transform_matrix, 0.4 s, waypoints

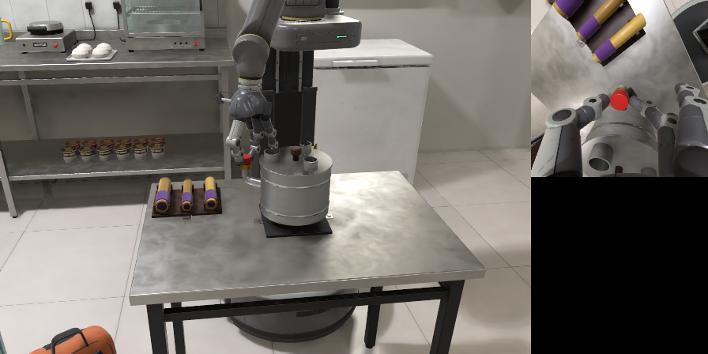R 400 -279 159, 8 -9 -99, -65 75 -12, 32, tips 0 -29 176, 30 99 175, 0 26 178, -30 99 175. Camera 1548 -587 663, -86 27 -43, 30 95 0
matrix: -0.757 -0.649 0.078 0.400 -0.653 0.751 -0.092 -0.279 0.001 -0.121 -0.993 0.159; gripper: 0.032; thumb: 0.000 -0.029 0.176; index: 0.030 0.099 0.175; middle: 0.000 0.026 0.178; ring: -0.030 0.099 0.175

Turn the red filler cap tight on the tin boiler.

matrix: -0.125 -0.985 0.119 0.399 -0.992 0.124 -0.019 -0.280 0.004 -0.120 -0.993 0.162; thumb: 0.000 -0.030 0.175; index: 0.030 0.100 0.175; middle: 0.000 0.026 0.177
